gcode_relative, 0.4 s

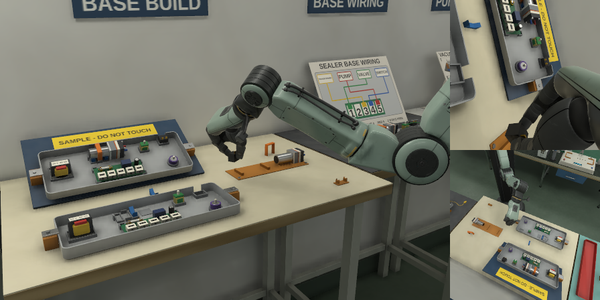R 699 74 99, 7 -52 -85, 100 3 6, 5, tips 19 40 149, 21 74 150, 9 54 76, -14 51 67. Base. Camera 140 917 439, 54 -78 -31, -82 -57 -2

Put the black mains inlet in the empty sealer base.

G91 G1 X19.9 Y55.1 Z-11.0 A-0.1 B-0.1 C-15.5 S0.0
